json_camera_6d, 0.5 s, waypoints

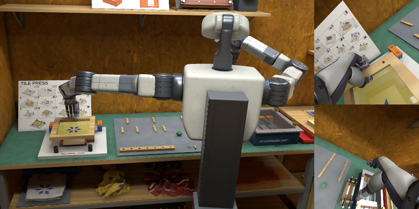R 393 -195 1849, -4 93 36, 4 -36 93, 96, tips 15 -12 123, 21 106 124, 4 106 125, -13 107 122, -28 104 102. L -454 76 1865, 3 95 30, 13 29 -95, 22, tips 15 -26 125, 21 -64 125, 4 -63 125, -13 -63 121, -28 -61 109. Base. Camera 869, 4 -93 -36
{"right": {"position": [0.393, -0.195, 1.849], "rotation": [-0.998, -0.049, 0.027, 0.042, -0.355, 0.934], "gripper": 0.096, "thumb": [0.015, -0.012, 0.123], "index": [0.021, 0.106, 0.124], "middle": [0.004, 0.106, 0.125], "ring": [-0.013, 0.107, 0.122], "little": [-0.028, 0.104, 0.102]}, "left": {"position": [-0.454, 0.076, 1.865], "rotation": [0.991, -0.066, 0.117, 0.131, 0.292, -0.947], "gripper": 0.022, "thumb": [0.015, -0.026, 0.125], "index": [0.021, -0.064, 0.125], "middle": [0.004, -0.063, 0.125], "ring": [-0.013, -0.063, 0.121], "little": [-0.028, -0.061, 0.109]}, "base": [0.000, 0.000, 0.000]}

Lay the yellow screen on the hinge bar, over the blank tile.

{"right": {"position": [0.394, -0.195, 1.849], "rotation": [-0.998, -0.050, 0.026, 0.042, -0.355, 0.934], "gripper": 0.096, "thumb": [0.015, -0.012, 0.123], "index": [0.021, 0.106, 0.124], "middle": [0.004, 0.106, 0.125], "ring": [-0.013, 0.107, 0.122], "little": [-0.028, 0.104, 0.102]}, "left": {"position": [-0.456, 0.081, 1.866], "rotation": [0.989, -0.064, 0.133, 0.146, 0.287, -0.947], "gripper": 0.007, "thumb": [0.015, -0.055, 0.114], "index": [0.021, -0.050, 0.120], "middle": [0.005, -0.054, 0.121], "ring": [-0.013, -0.060, 0.121], "little": [-0.028, -0.061, 0.109]}, "base": [0.000, 0.000, 0.000]}
